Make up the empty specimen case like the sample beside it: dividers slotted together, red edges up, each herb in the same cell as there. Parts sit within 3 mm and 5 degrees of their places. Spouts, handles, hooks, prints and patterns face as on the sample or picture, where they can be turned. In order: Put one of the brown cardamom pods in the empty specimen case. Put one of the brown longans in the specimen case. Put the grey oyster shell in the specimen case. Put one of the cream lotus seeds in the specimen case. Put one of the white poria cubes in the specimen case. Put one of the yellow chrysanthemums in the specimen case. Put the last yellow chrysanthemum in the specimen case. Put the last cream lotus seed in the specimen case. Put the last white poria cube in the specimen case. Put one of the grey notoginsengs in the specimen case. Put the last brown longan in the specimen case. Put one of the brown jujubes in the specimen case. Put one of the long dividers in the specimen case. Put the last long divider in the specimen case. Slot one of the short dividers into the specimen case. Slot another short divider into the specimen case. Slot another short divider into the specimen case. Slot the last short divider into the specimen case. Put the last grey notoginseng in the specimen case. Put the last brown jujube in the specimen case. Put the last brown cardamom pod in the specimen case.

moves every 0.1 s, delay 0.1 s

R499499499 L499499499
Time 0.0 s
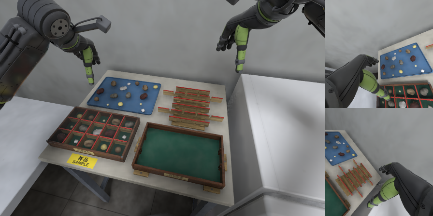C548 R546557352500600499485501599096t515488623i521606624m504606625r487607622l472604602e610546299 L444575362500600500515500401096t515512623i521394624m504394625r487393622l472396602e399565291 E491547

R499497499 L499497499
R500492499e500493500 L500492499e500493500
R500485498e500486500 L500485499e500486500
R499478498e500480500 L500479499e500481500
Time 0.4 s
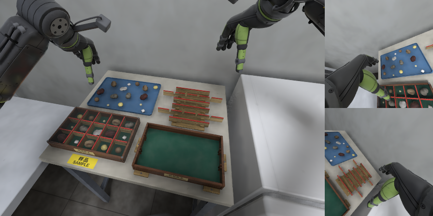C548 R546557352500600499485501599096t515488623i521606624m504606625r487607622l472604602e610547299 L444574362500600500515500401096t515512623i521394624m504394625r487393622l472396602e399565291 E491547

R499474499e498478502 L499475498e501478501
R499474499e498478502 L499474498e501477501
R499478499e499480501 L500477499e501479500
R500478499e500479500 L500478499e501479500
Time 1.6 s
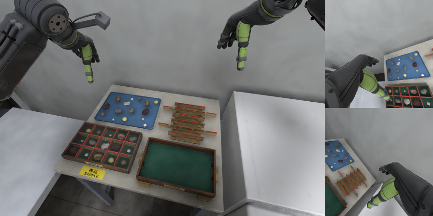C548 R546556352500600499485501599096t515488623i521606624m504606625r487607622l472604602e610547299 L444573362500600500515500401096t515512623i521394624m504394625r487393622l472396602e399565291 E491547

R499484499e500483500 L499483499e500484499
R500489498e501488499 L499490498e500489499
L500495498
hold
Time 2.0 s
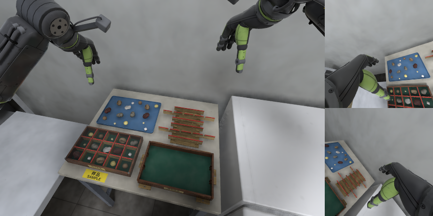C548 R546558352500600499485501599096t515488623i521606624m504606625r487607622l472604602e610547298 L444575361500600500515500401096t515512623i521394624m504394625r487393622l472396602e399565291 E491547

hold
hold
R499498499
E504501
E521505
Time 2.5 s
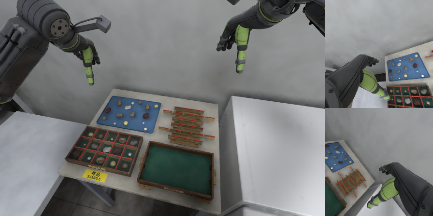C548 R546557352500600499485501599096t515488623i521606624m504606625r487607622l472604602e610546298 L444574361500600500515500401096t515512623i521394624m504394625r487393622l472396602e399565291 E491547

E548511
E581518
E611525
E635531
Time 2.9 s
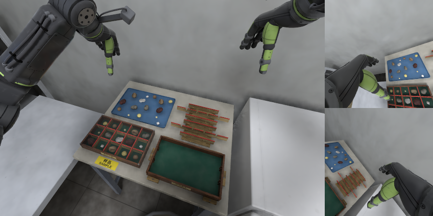C550 R565557343500600499501501600096t515488623i521606624m504606625r487607622l472604602e620546280 L466574369500600500498500400096t515512623i521394624m504394625r487393622l472396602e410564307 E501550

E651535
E657536
E652535
E638532
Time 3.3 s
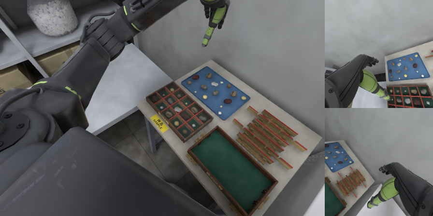C558 R617554286499600499559501581096t515488623i521606624m504606625r487607622l472604602e625543203 L551571365500600500441500419096t515512623i521394624m504394625r487393622l472396602e470562347 E536558

E615527
E585519
E551511
hold
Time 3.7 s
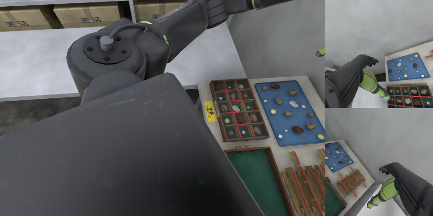C565 R628552221499600500592501540096t515488623i521606624m504606625r487607622l472604602e592541145 L611569322500600500408500461096t515512623i521394624m504394625r487393622l472396602e532560348 E567565

hold
hold
hold
hold
hold
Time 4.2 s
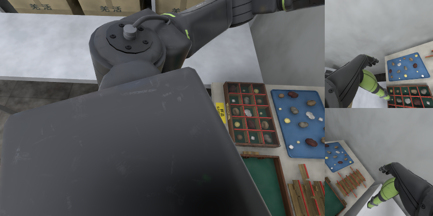C566 R626552210499600500595501532096t515488623i521606624m504606625r487607622l472604602e584541138 L618569313500600500405500469096t515512623i521394624m504394625r487393622l472396602e541560345 E572566

hold
B500502495
B501506485
B502510473
B502513463
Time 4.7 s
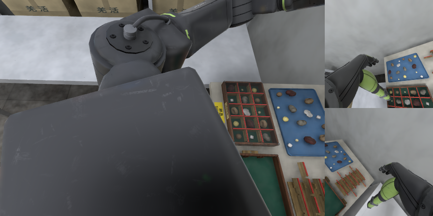C566 R626552210499600500595501532096t515488623i521606624m504606625r487607622l472604602e585541139 L618569313500600500405500469096t515512623i521394624m504394625r487393622l472396602e540560346 E572566

B503517454
B503520445
B504523437
B505525431
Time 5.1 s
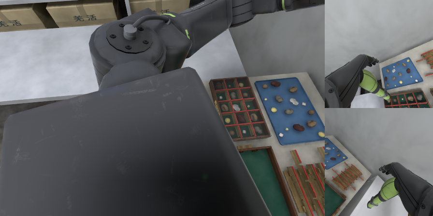C566 R626552210499600500595501532096t515488623i521606624m504606625r487607622l472604602e587541140 L618569313500600500405500469096t515512623i521394624m504394625r487393622l472396602e539560346 E572566

B506527426
B506528423
B505528422
B505528421
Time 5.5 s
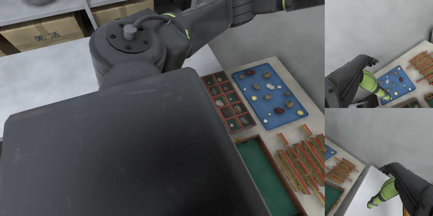C566 R626552210499600500595501532096t515488623i521606624m504606625r487607622l472604602e587541139 L619569313500600500405500469096t515512623i521394624m504394625r487393622l472396602e538560345 E572566

B506528422
B506527426
B505526430
B504524435
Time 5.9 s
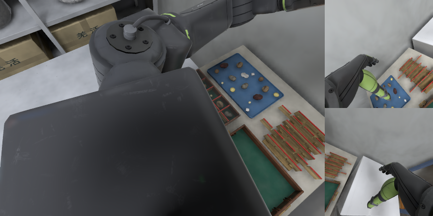C566 R626552210499600500595501532096t515488623i521606624m504606625r487607622l472604602e587541139 L619569313500600500405500469096t515512623i521394624m504394625r487393622l472396602e539560345 E572566

B504521442
B503518450
B502514460
B502511470
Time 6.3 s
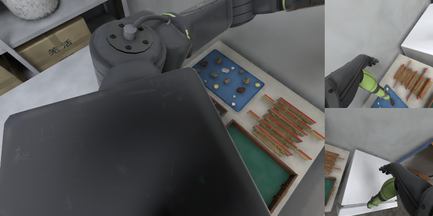C566 R626552210499600500595501532096t515488623i521606624m504606625r487607622l472604602e586541138 L618569313500600500405500469096t515512623i521394624m504394625r487393622l472396602e540560345 E572566

B501507480
hold
hold
hold
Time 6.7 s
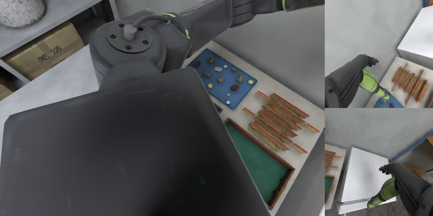C566 R626552210499600500595501532096t515488623i521606624m504606625r487607622l472604602e584541138 L618569313500600500405500469096t515512623i521394624m504394625r487393622l472396602e541560345 E572566

hold
hold
hold
hold
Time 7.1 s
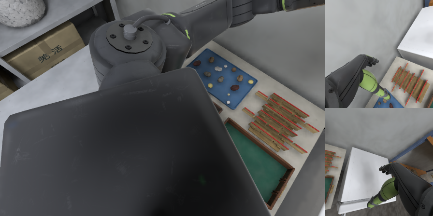C566 R626552210499600500595501532096t515488623i521606624m504606625r487607622l472604602e584541138 L618569313500600500405500469096t515512623i521394624m504394625r487393622l472396602e541560346 E572566

hold
E499500
E487498
E462494
E429489
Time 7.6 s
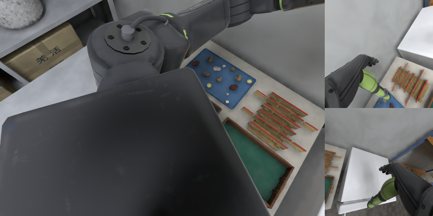C566 R627552213499600500594501534096t515488623i521606624m504606625r487607622l472604602e587541141 L616569316500600500406500467096t515512623i521394624m504394625r487393622l472396602e538560347 E570566

E397483
E373479
E360477
E361478
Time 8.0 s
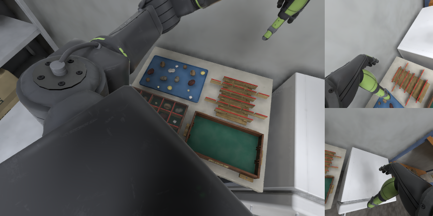C562 R624553268499600499571501571096t515488623i521606624m504606625r487607622l472604602e619542185 L571570357500600500429500430096t515512623i521394624m504394625r487393622l472396602e488561351 E545561

E376480
E403484
E439490
hold
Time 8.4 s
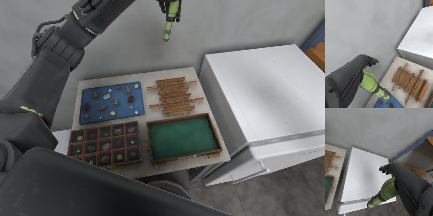C557 R592555324500600499527501596096t515488623i521606624m504606625r487607622l472604602e628544249 L502572375500600500473500404096t515512623i521394624m504394625r487393622l472396602e432562329 E516557

hold
hold
hold
hold
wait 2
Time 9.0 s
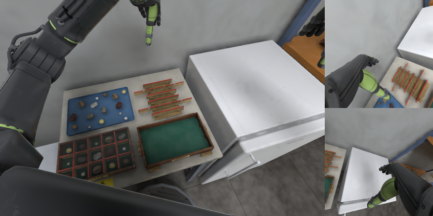C556 R585555330500600499520501598096t515488623i521606624m504606625r487607622l472604602e627544258 L493572375500600500479500402096t515512623i521394624m504394625r487393622l472396602e426562324 E512556

Li499500500m500504500
Li498500500m500524497r500516501l500505502
Li496500500m501550480r500543492l502529507
Li495500500m502554456r502561465l506557491
Lm502532457r503546448l507557463
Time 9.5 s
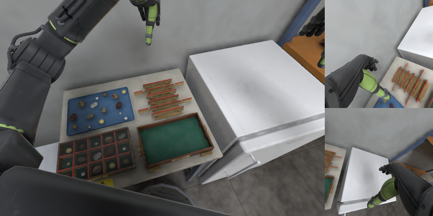C556 R585555330500600499520501598096t515488623i521606624m504606625r487607622l472604602e627544258 L493572375500600500479500402082t515512623i518395624m505435613r487427618l473416609e426562324 E512556

Lm501511475l504531455
Ll500507469
Lm500501495l500500490
L498500499t500497501i500503501m500500496r500499496l501499495
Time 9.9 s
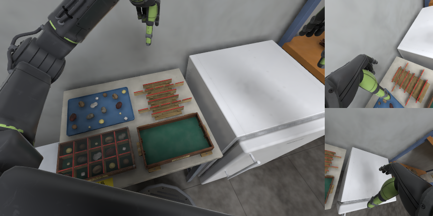C556 R585555330500600499520501598096t515488623i521606624m504606625r487607622l472604602e627544258 L493572375500600500479500402071t515512623i515396624m506456578r490461570l478462563e426562324 E512556

L492509499500503500500t500488501i500512501
L484520499500508500500t500489501i500512501
L475532500500512500500t500488500i500510499r500500499
L469539500500514500500t500489500i500510500
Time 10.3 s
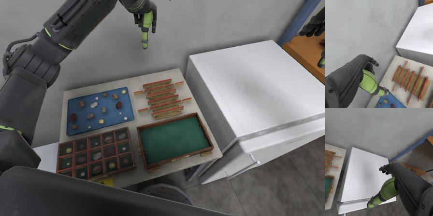C556 R585555330500600499520501598096t515488623i521606624m504606625r487607622l472604602e626544258 L488578375500600500472500404054t515501624i515409626m506456574r490460567l479461559e421565322 E512556

L467543499500515499500i499500500
L467543500500516499500t500492500i500508500m500500499r500500499
L468544500500516500500t500499500i500501500m500501500r499500500
L469544500500516500500t500497500i500503500r499500500
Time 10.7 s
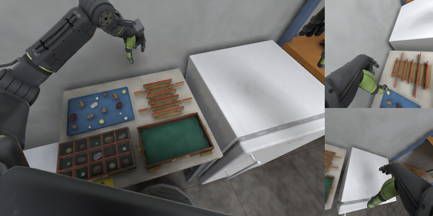C556 R585555330500600499520501598096t515488623i521606624m504606625r487607622l472604602e627544258 L475597375500600500450500413039t515490624i515417626m506456574r490460566l479461559e407575312 E512556

L470544500500516500500t500492500i500507500r500500499
L469544500500515500500t500499500i500501500r501500500
L469544500500515500500t500493499i501507499m500499499
L470544500500516500500t500502500i500498500m500499500
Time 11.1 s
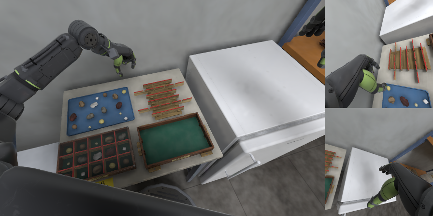C556 R585555330500600499520501598096t515488623i521606624m504606625r487607622l472604602e627544258 L462617376500600499432499427033t515486625i515420626m506457574r490460566l479461559e397580303 E512556

L471544500500516500500
L470545500501516500500
L470545500501516500500
L471544500500516500500
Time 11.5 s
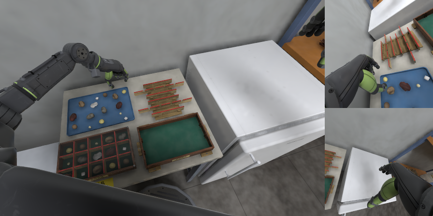C556 R585555330500600499520501598096t515488623i521606624m504606625r487607622l472604602e627544258 L449637376500600500416500445035t515487625i515419626m506456574r491460566l479461559e394584298 E512556

L476538500500514500500
L482529499501511500500
L490516499501507501500
L497504499
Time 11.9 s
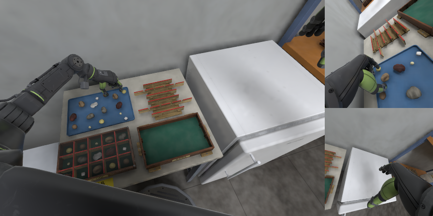C556 R585555330500600499520501598096t515488623i521606624m504606625r487607622l472604602e627544258 L439652376501600499408501461035t515487625i515419626m506456574r491460566l479461559e399589298 E512556

hold
hold
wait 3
L499498499
hold
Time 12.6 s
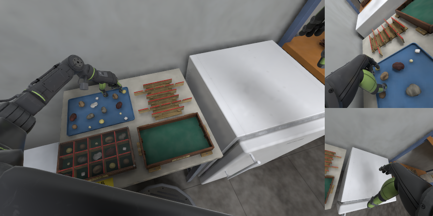C556 R585555330500600499520501598096t515488623i521606624m504606625r487607622l472604602e627544258 L439653376500600500407500463035t515487625i515419626m506456574r491460566l479461559e400590299 E512556

L500498499
hold
hold
L501504499t500495500i500505500
L502510499
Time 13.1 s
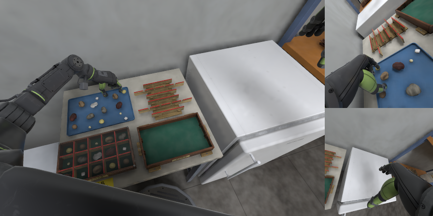C556 R585555330500600499520501598096t515488623i521606624m504606625r487607622l472604602e627544258 L439653377500600500407500462035t515487625i515419626m506456574r491460566l479461559e400590299 E512556

L502513498t500495500i500505500
L501512499t500496500i500506500
L500508499t500496500i500506500
L500504499t500496500i500506500
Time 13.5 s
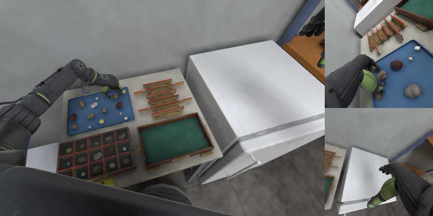C556 R585555330500600499520501598096t515488623i521606624m504606625r487607622l472604602e627544258 L439658376500600500407500462025t515481625i515426626m506456574r491460566l479461559e402592299 E512556

Lt500496500i500507500
L500500499t500495500i500507500
Lt499495500i500507500
L500499499500501500500t499495500i500507500
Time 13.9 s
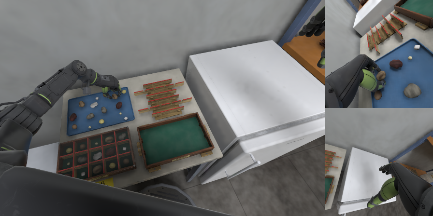C556 R585555330500600499520501598096t515488623i521606624m504606625r487607622l472604602e627544258 L439659376500600500407500462016t516476625i515434626m506456574r491460566l479461559e402592299 E512556

Lt500499499i500503499
Lt501497499i501504498m500500499r499500499l500500499
Lm500500498r499500498
Lt500494499i500504499m500500497r500500497l500500498
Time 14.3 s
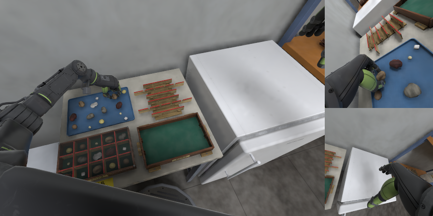C556 R585555330500600499520501598096t515488623i521606624m504606625r487607622l472604602e627544258 L439659376500600499407500463013t515475624i516438625m506456574r490460565l479461559e403592299 E512556

Lt500495500
hold
hold
hold
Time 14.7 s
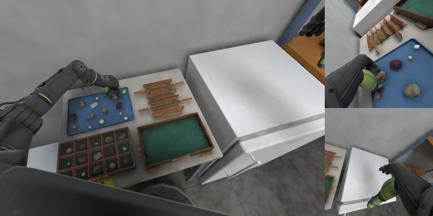C556 R585555330500600499520501598096t515488623i521606624m504606625r487607622l472604602e627544258 L439659376500600500407500463013t515475625i515438625m506456571r490460563l479461557e403592299 E512556

L500490498e495494500
L502481498e491490499
L509470495501499499500
L519464490500499499500
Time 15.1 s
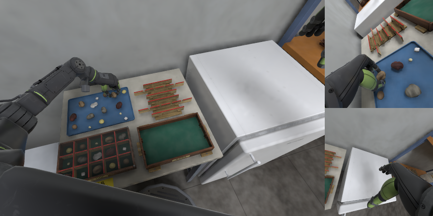C556 R585555330500600499520501598096t515488623i521606624m504606625r487607622l472604602e627544258 L440654376500600500407500463013t515475625i515438625m506456571r490460563l479461557e400590299 E512556

L533470483500498500500
L544483478500497500500
L550492475
L550496475499498500500
